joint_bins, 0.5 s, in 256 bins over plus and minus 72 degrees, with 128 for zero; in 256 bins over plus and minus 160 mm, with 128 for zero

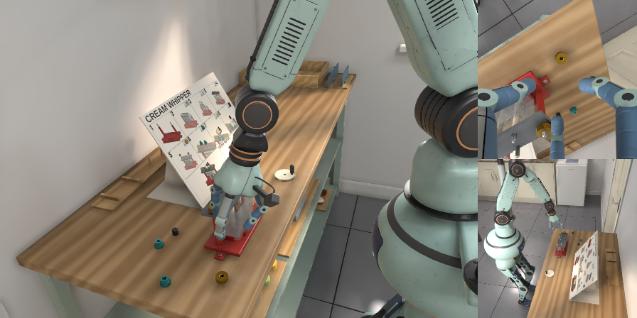R joints -24 17 133 -1 10 -8, 373 177 955, 23 14 -96, 82 51 27, 61, tips 0 -39 147, 34 19 146, -33 19 146. Torso joints 311. Base. Camera 96 679 1421, 38 -79 -49, -91 -40 -7

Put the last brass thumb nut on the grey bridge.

125 141 120 125 128 98 111 128 128 128 128 128 128 128 128 128 128 128 128 128
